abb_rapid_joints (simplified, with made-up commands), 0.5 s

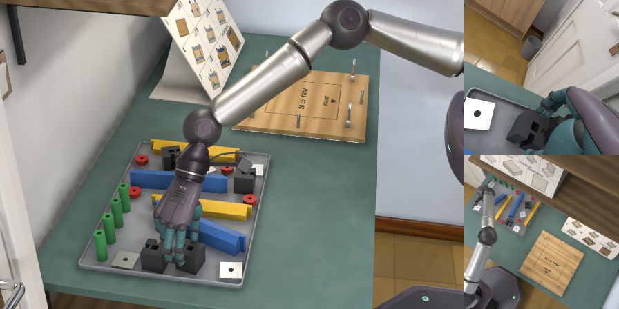R joints -6 76 39 51 -7 39 -60, 660 351 849, 0 1 -100, 25 97 1, 55, tips 15 12 125, 24 82 126, 7 83 125, -10 40 66, -22 39 60. Torso joints 703. Base. Camera 394 1309 1755, 15 -81 -57, -98 -18 0
MoveAbsJ [-6.2,75.5,39.0,50.7,-6.6,39.2,-59.9], v10, fine, tool0;
g_MoveTo 55.5;
Set_thumb [15.1,11.8,124.6];
Set_index [23.8,81.9,125.7];
Set_middle [6.7,82.6,125.4];
Set_ring [-9.7,40.2,66.3];
Set_little [-21.6,39.1,59.9];
Set_torso [702.8];
Set_base [0.0,0.0,0.0];

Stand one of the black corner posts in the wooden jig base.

MoveAbsJ [-6.2,76.1,38.9,50.7,-6.7,38.8,-60.2], v20, fine, tool0;
g_MoveTo 37.0;
Set_thumb [15.1,23.8,124.6];
Set_index [23.8,69.9,125.7];
Set_middle [6.7,70.6,125.4];
Set_ring [-9.5,40.2,65.8];
Set_little [-21.4,39.1,60.1];
Set_base [-0.2,-0.2,0.0];
